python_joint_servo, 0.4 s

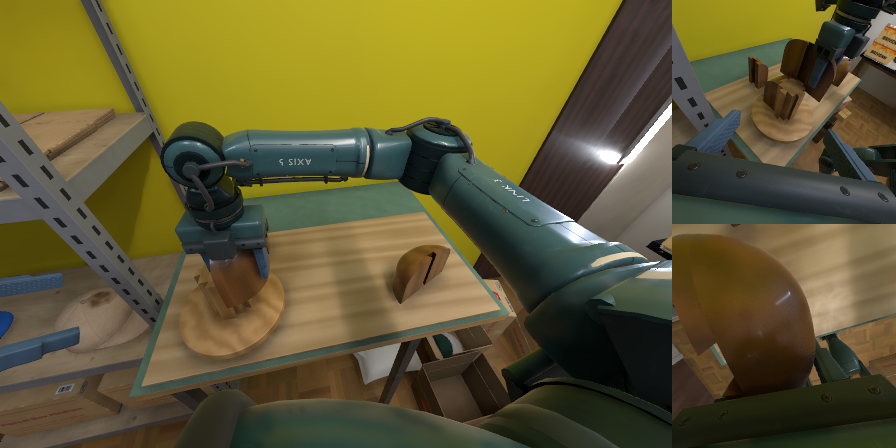R joints 91 13 -84 95 -88 96 98, 412 14 184, -2 0 -100, -26 -96 0, 61. L joints 60 92 -65 124 -44 40 -57, 402 236 229, 37 -78 -50, -90 -43 1, 110. Torso joints 430. Base. Head -22 40. Camera 108 -32 516, 70 -29 -65, -38 -93 0
right.servo_j([1.586, 0.225, -1.470, 1.660, -1.527, 1.675, 1.705])
right.gripper.move(0.061)
left.servo_j([1.040, 1.607, -1.129, 2.156, -0.776, 0.696, -1.002])
left.gripper.move(0.110)
torso.move(0.430)
base.move(0.000, 0.000, 0.000)
head.move(-0.389, 0.707)

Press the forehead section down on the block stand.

right.servo_j([1.562, 0.228, -1.491, 1.669, -1.558, 1.650, 1.707])
right.gripper.move(0.052)
head.move(-0.387, 0.706)
